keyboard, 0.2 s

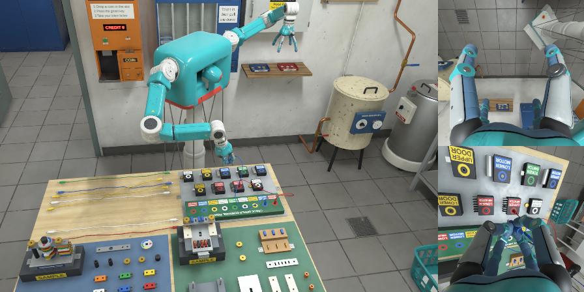R 91 1081 1309, 28 95 13, 85 -19 -49, 2, tips 0 -4 120, 15 0 122, 0 11 121, -5 0 122. L 413 734 1945, 0 100 0, -59 0 -81, 126, tips 0 73 123, 73 0 123, 0 -73 123, -73 0 123. Base. Camera 1267, 3 60 80, 100 -4 0

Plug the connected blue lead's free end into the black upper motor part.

R> d50 f4 w29 i3 q2 l8 x2 thumb 0 2 -2 index -3 1 -4 middle 0 -3 -3 ring 2 0 -4
